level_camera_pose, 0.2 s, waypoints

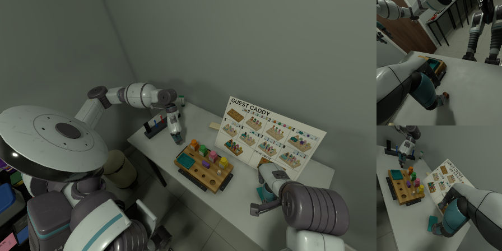R 177 598 212, 0 100 0, 9 0 100, 32, tips 22 21 153, 21 95 155, 9 54 93. L -171 776 595, 0 100 0, -30 0 95, 17, tips 22 -31 152, 23 -84 153, 9 -54 91. Camera 1634, -10 74 66, 99 13 0
R544650303500600500509500600032t500500500i500500500m500500500 L457694399500600500470500595017t500500500i500500500m500500500

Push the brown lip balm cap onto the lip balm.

R544650303500600500509500600034 L457696400500600500466500594018t500501501i499498501
